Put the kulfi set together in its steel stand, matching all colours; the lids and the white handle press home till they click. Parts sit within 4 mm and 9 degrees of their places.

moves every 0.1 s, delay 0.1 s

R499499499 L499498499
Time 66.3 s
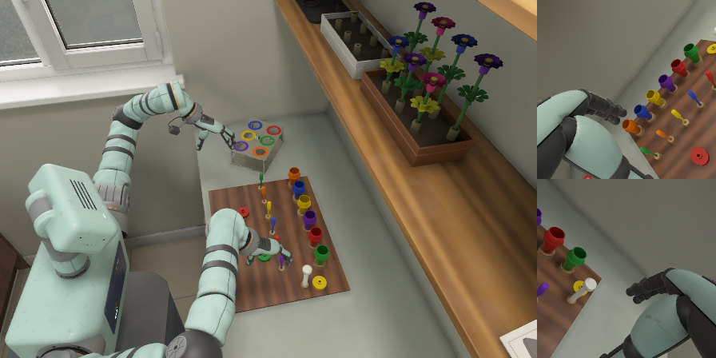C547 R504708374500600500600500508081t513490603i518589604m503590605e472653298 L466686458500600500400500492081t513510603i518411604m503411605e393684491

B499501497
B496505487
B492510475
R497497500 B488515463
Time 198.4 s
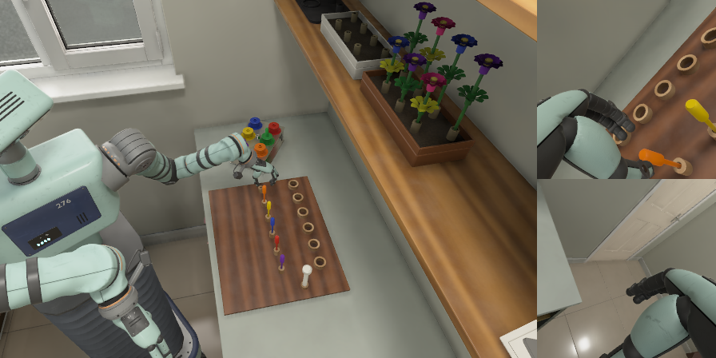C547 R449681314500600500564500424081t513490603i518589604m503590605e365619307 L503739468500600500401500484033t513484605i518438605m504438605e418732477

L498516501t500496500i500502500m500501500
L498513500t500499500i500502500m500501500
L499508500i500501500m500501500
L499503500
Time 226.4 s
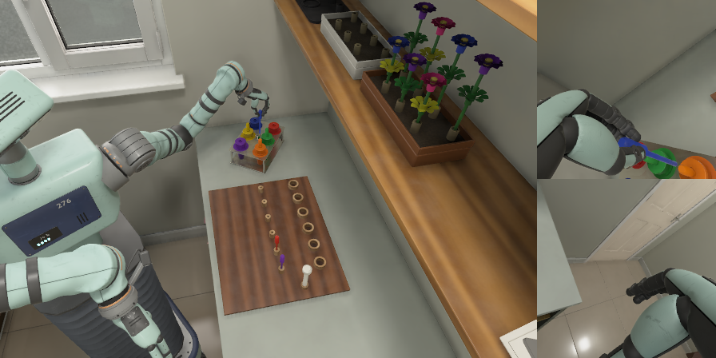C547 R449681315500600500564500424081t513490603i518589604m503590605e365619306 L500703524500600499412499452006t513469604i518452605m503449605e429711497

L492495551501488500500e506487506
L493496551501488500500
L493497551502488500500
L493500550502488500500
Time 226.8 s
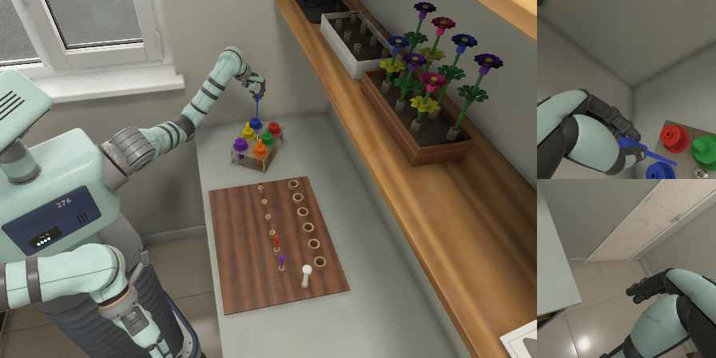C547 R449681315500600500564500424081t513490603i518589604m503590605e365619306 L497702547500600498422499437006t513469604i518452605m503449605e431704501

L493505546502489500500
L494512538502491500500
L496517523502495500500
L498519509501498500500
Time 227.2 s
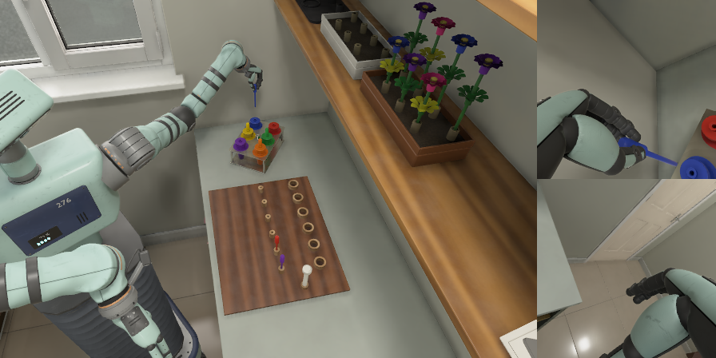C547 R449681315500600500564500424081t513490603i518589604m503590605e365619306 L495705565500600499432499427005t513469604i518452605m503449605e432696504

L499512502501499500500t501492498i499505499
Lt501494498i499504499
hold
L498499499m500504498
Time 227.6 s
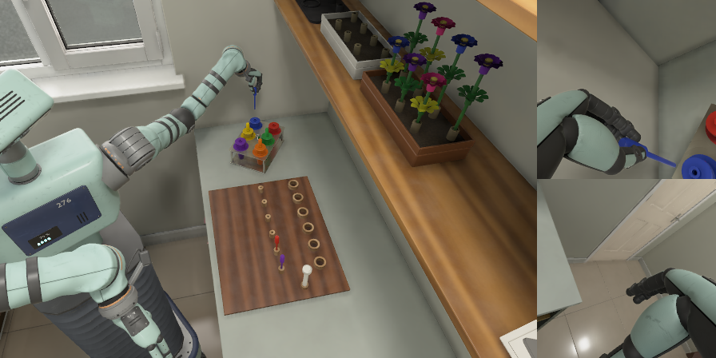C547 R449681315500600500564500424081t513490603i518589604m503590605e365619306 L495710567500600500433500426006t513469604i517452605m503449605e432697504

L498501498
L498511493502500499500
L498520488504500498500
L498520490
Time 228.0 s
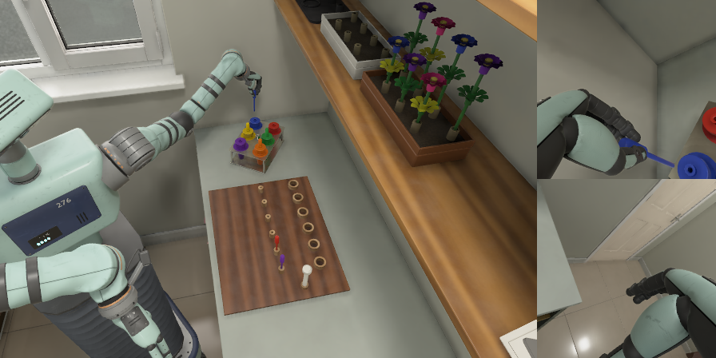C547 R449681315500600500564500424081t513490603i518589604m503590605e365619306 L494714565501600502433502426006t514470604i517452605m503450605e430700503

L499516496
L499512499
L499510500
L499505500
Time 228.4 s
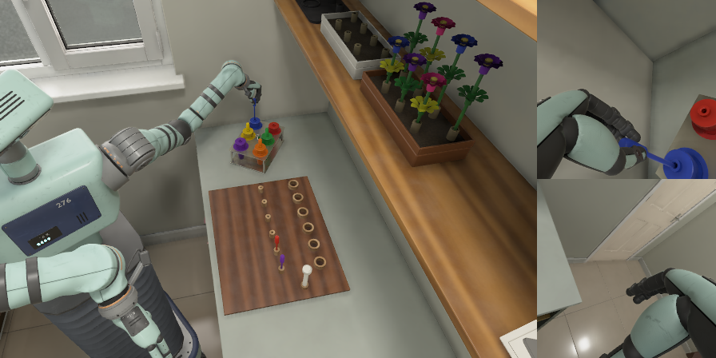C547 R449681315500600500564500424081t513490603i518589604m503590605e365619306 L494721563502600504433504426006t514470604i517452605m503450605e428707500

hold
Lt499493498m501503499
hold
L499500499
